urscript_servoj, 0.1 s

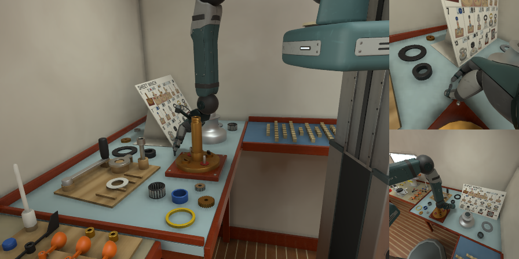R joints 43 78 103 -41 51, 460 -324 33, 48 19 -85, 14 -98 -14, 14, tips 15 26 125, 15 68 125, 6 43 74. Torso joints 860. Base. Camera 379 646 408, 0 -95 -30, -100 1 -4
servoj([0.7506, 1.3681, 1.7922, -0.7162, 0.8947])
rq_move(217)
set_thumb([0.015, 0.026, 0.125])
set_index([0.015, 0.068, 0.125])
set_middle([0.006, 0.043, 0.074])
set_torso([0.860])
set_base([0.000, 0.000, 0.0000])

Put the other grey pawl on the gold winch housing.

servoj([0.7506, 1.4045, 1.7586, -0.7197, 0.8950])
set_thumb([0.015, 0.025, 0.124])
set_base([0.000, 0.000, 0.0001])
